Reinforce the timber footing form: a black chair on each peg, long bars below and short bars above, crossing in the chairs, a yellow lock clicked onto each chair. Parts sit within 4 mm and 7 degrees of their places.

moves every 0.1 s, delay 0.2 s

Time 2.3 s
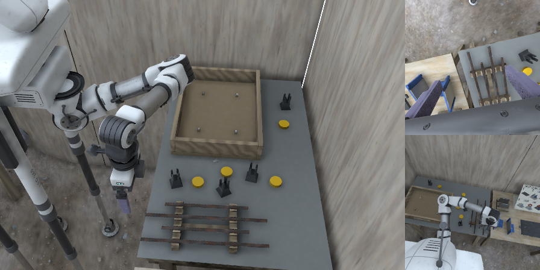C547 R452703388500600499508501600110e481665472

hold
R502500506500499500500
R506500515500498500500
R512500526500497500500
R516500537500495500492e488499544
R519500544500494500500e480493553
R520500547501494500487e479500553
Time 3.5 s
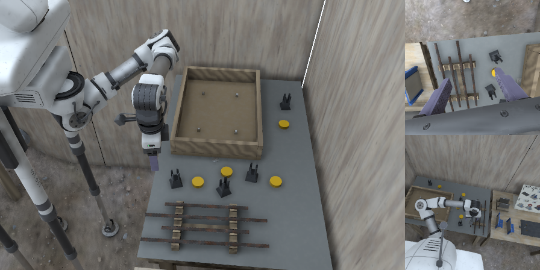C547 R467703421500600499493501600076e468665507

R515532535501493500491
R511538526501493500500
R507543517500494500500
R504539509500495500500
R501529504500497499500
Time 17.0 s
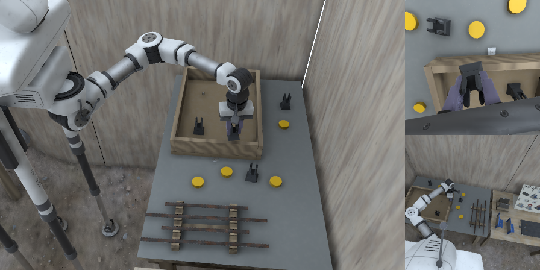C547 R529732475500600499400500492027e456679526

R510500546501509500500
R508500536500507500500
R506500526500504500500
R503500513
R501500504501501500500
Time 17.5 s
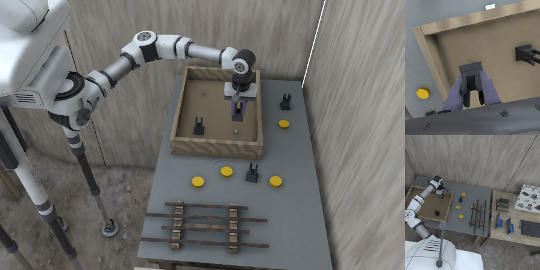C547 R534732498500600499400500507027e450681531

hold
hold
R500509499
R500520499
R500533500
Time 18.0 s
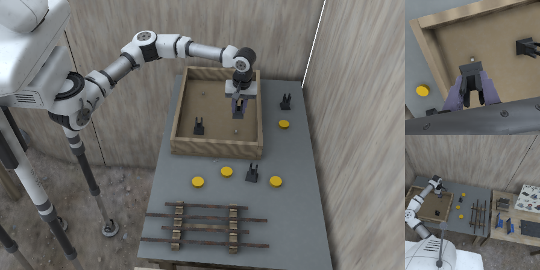C547 R535732500500600500400500508027e450681531

R500539500499500500500
R500537499
R500530499
R500521500
R500515500
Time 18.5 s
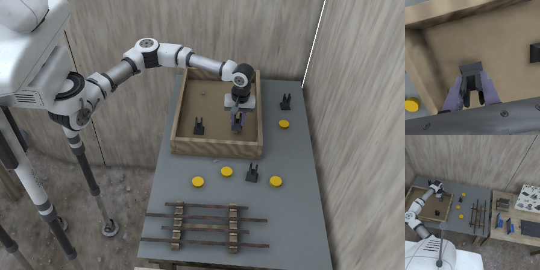C547 R535749499500600499400500508027e450689532

R500512500
R500511500
R500508499
hold
hold
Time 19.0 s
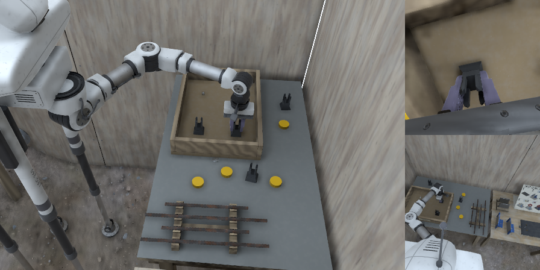C547 R535757500500600499400500508027e450693532

R500500500500500500527
hold
hold
hold
R500500500
hold
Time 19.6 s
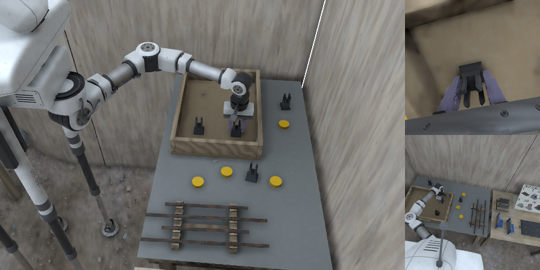C547 R535757499500600499400500508044e450693532

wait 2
R500490500
R501479498
R502468490500502500500
R504464480500504500500
R508469467500505500500
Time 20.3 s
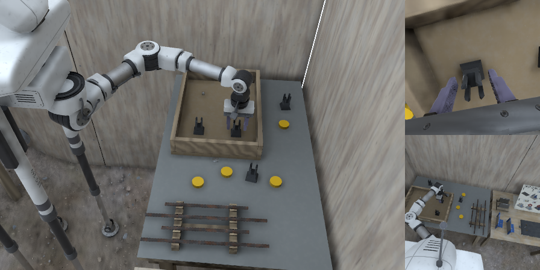C547 R535753499500600499400500508054e450691532

R510479456500505500500
R512489450500505500500
R512495449500506500500
R512499449500506500500
R512501449500505500500
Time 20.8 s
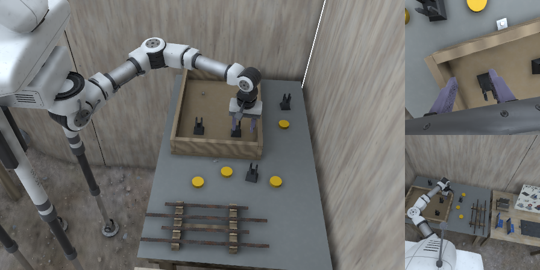C547 R539740481500600499401500516054e459684524

R511502450500505500500
R510504454500505500500
R508507465500504500500
R506508477500503499500
R503505489
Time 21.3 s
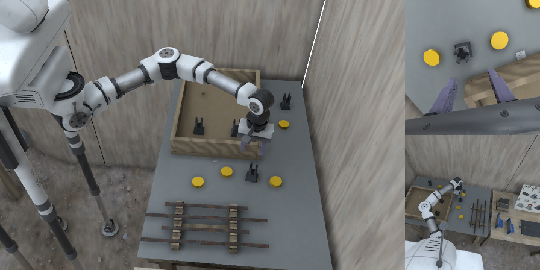C547 R545740454500600500404500526054e472684508

hold
hold
hold
R500508500
R500518501
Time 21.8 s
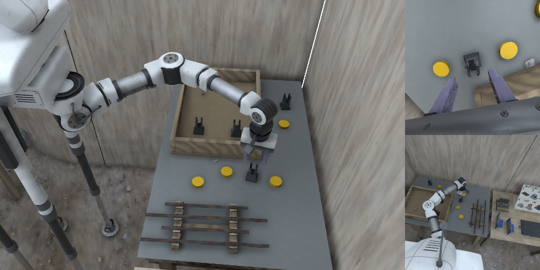C547 R546742448500600500404500529054e475685503

R500528501499499500500
R500532501
R500530500
R500524500e501515500
R499518500e501514499
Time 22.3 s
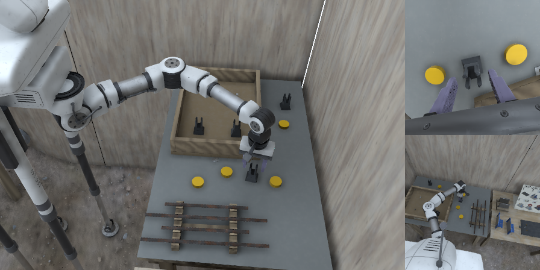C547 R546754448500600499404501528054e475690504

R500513500e500510500
R500507500e501503499
R500503500
hold
R500500500500500500460
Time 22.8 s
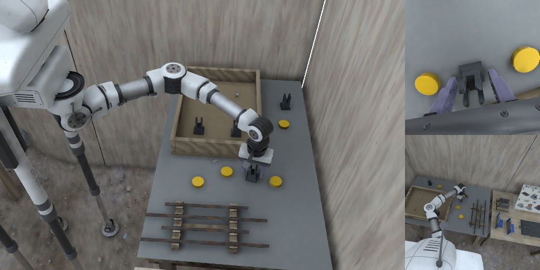C547 R546762448500600499404501528054e475696504

R500500500500500500460
R500500500500500500460
R500500500500500500460
R500500500500500500463
hold
hold
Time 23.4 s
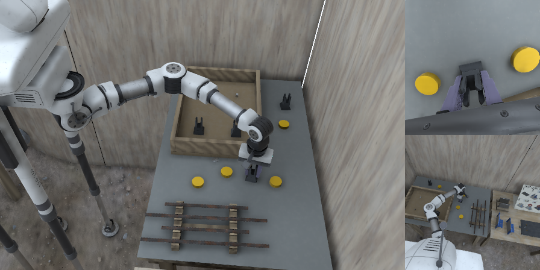C547 R546762448500600499404501528027e475696504

hold
R500489500
R500476501
R498463506500499500500
R495456512500498501500
R491455522500497501500
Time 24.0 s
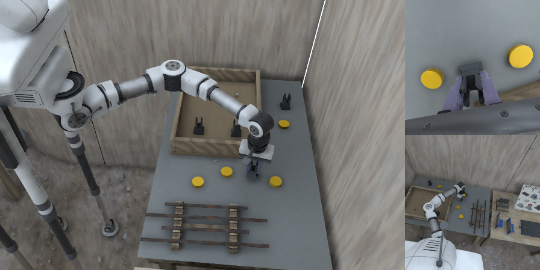C547 R546755448500600499404501528027e475693504

R487460531
R484469540500498500500
R482478546500497500500
R481486549
R480492550500498501500
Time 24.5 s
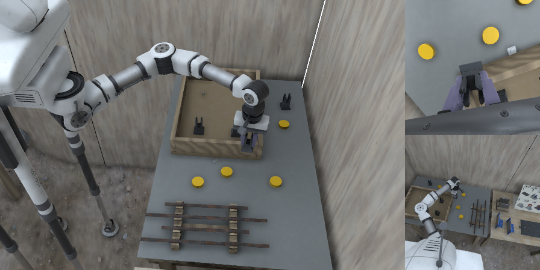C547 R540735464501600499403501524027e467682514

R479497550500498501500
R480499551500497500500
R480500551500497500500
R480500551500498501500
R480500551500498501500
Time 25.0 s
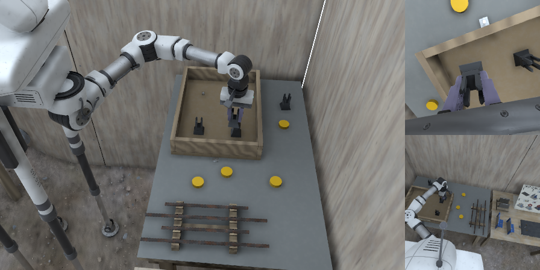C547 R530732491501600499402501519027e450681531

R480500551501497500500
R479500550501497500500
R479500550500498500500
R480500551500498500500
R480500551500498500500e474505510
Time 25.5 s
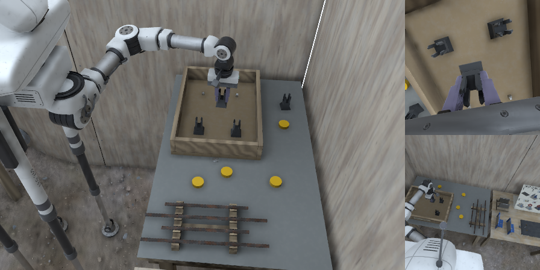C547 R519732518500600499401500515027e433681541

R480500551500497501500
R480500550
R481500549501498500500
R482500546501498500500
R485500537500498500500
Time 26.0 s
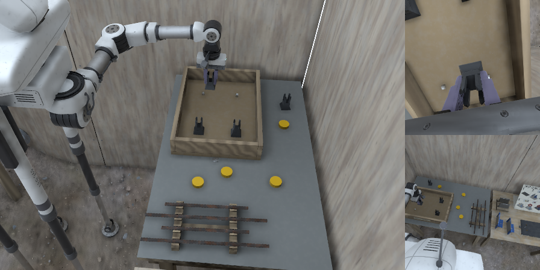C547 R508732546500600499401500511027e419683546

R490500526
R495500513
R498500504
hold
hold
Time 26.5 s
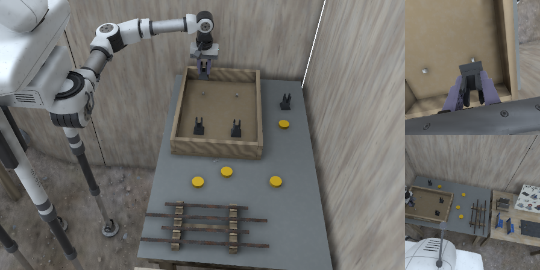C547 R503732560500600499400500509027e414683548

R501509500
R501520501
R500532501
R499539501500499500500
R500537501
R500530501
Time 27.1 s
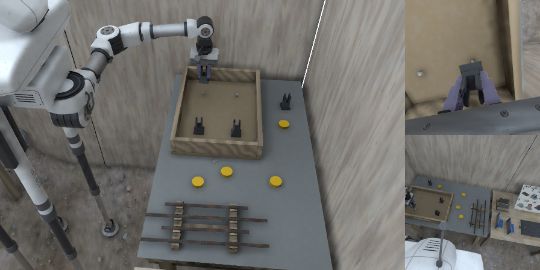C547 R503739560500600499400500509027e413687548

R500521500
R500515500
R500512500
R500511500
R500507500
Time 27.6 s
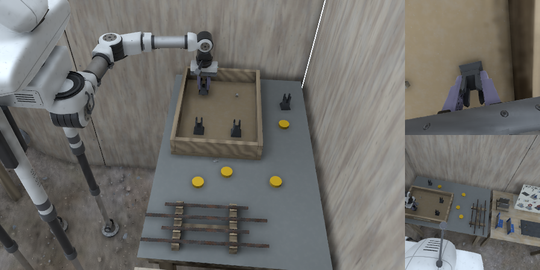C547 R503754561500600499400500508027e413694548

hold
hold
R500500500500500500527
hold
hold
hold
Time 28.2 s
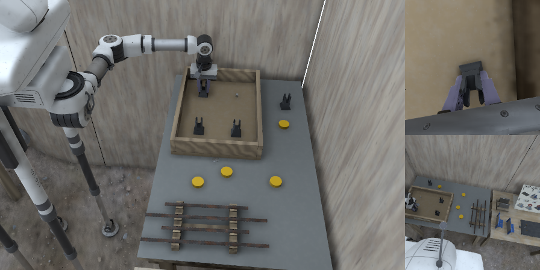C547 R503757561500600499400500508027e413695548

hold
hold
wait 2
R500489500
R501477500
R502463497
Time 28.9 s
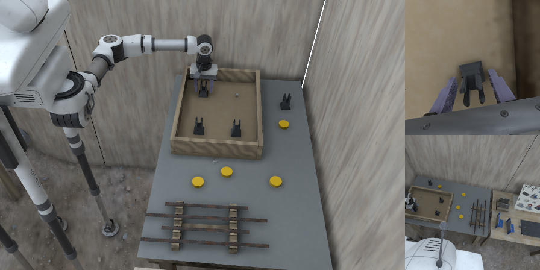C547 R503757561500600499400500508054e413695548

R504455493
R509454484
R514459474
R520472464
R524485457
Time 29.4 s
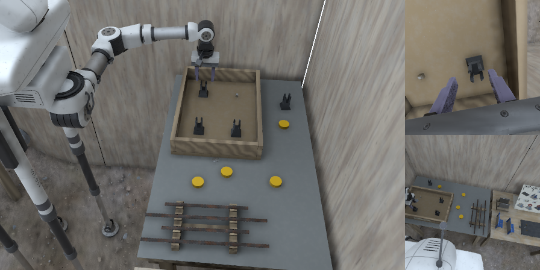C547 R505738557500600499400500508054e415686548

R526495455
R525499457e525503492
R519500466e521503493
R513501476
R507500488
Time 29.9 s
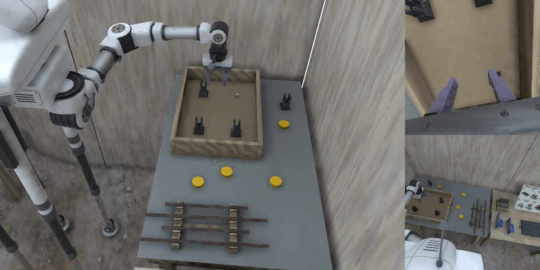C547 R517730536500600499400500508054e427681544

R503500495
hold
hold
hold
B504504500
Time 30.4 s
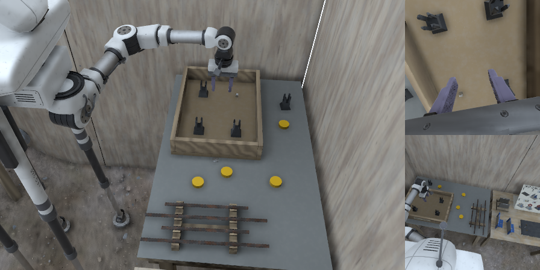C547 R520730529500600499400500508054e431681542

B511512500
B520521500
R501502502500500500500 B527529500
B532534500
B534537500
B535537500
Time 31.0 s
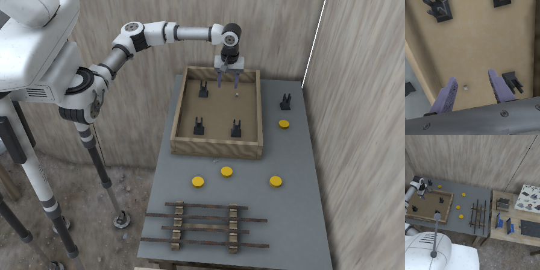C547 R528730536500600499400500508054e439681549

B534536500
B531532500
B525527500
B518519501
B510511500
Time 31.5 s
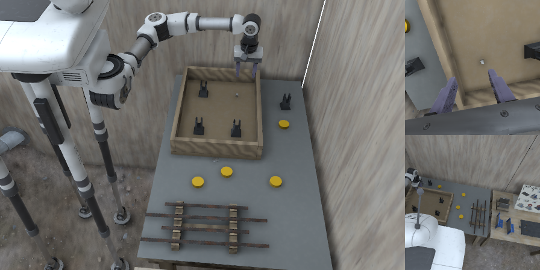C547 R548730554500600499400500508054e458681567

hold
hold
hold
hold
hold
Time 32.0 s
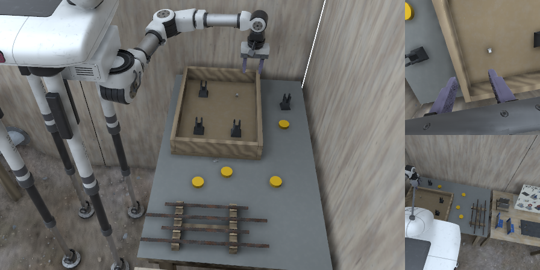C547 R553730559500600499400500508054e464681572

hold
R500500500
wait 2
R509500497
R519500493500499500500
R530500489500498500500
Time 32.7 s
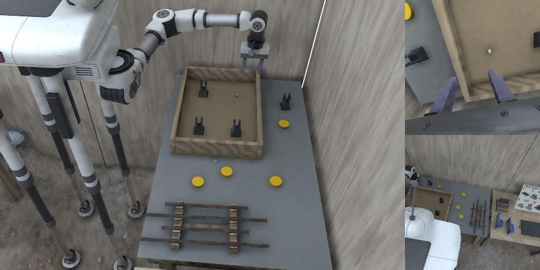C547 R553730559500600499400500508054e464681572

R538500487500497500500
R543500485500497500500
R546501484500497500500
R547504484501497499500
R545508484501497499500
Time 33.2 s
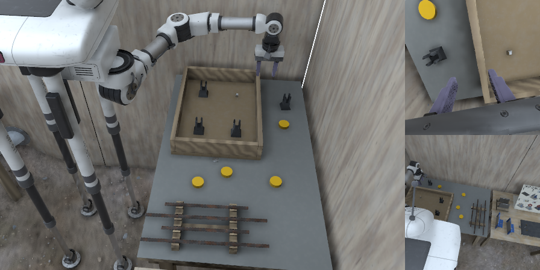C547 R570730553500600498400500504054e480681563

R539517487500497499500
R531524490500497500500
R519525494
R509520497501499499500
R503512500
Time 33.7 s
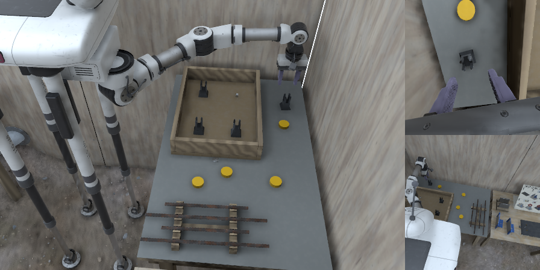C547 R591737546499600498400499498054e501685544

hold
hold
hold
R499508500500499500500
R498517500
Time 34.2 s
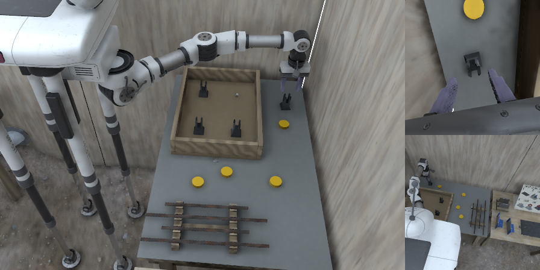C547 R593742545500600499400500497054e503688541

R498528500
R499532501500499500500
R500530500
R500524500
R500518500
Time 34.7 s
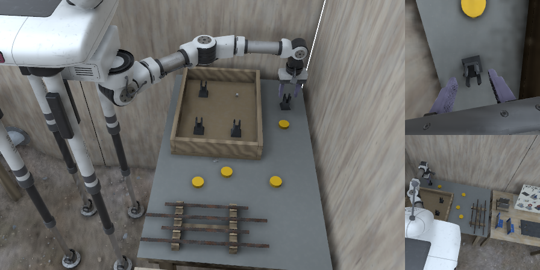C547 R593753545500600499400500496054e502693543

R500513501
R500507500
hold
hold
R500500500500500500460
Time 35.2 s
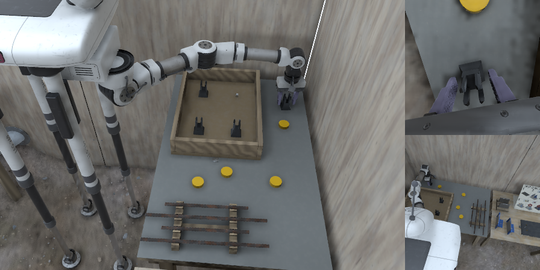C547 R593762545500600499400500496054e502697542

R500500500500500500460
R500500500500500500460
hold
R500500500500500500460
R500500500500500500472
hold
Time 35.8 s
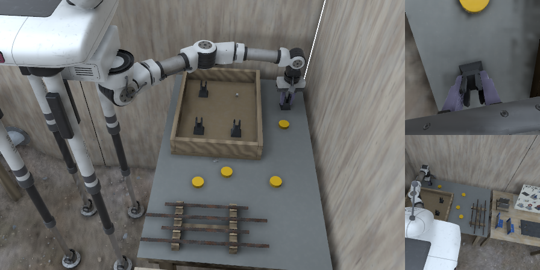C547 R593762545500600499400500496028e502697542

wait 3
R500490500
R500479500
R496466501500501500500
R491458502500502500500
R483455504500503500500
